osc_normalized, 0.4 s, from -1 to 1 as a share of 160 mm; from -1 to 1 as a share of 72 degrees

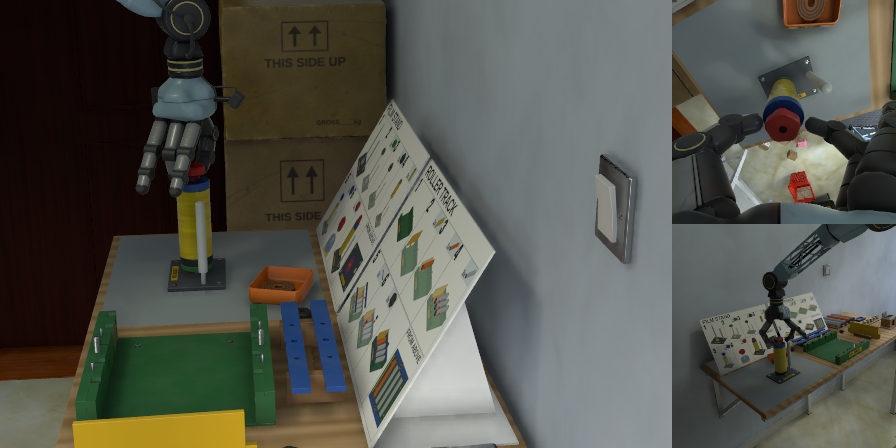R 409 754 185, 1 0 -100, -2 -100 0, 53, tips 0 -39 162, 30 124 158, 0 38 164, -30 124 158. Camera 1218 -961 723, -29 90 -32, 95 30 -1

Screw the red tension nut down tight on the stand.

[-0.003, 0.006, 0.002, -0.002, 0.000, 0.527, 0.30, 0.000, 0.000, 0.000, 0.000, 0.000, 0.000, 0.000, 0.000, 0.000, 0.000, 0.000, 0.000]
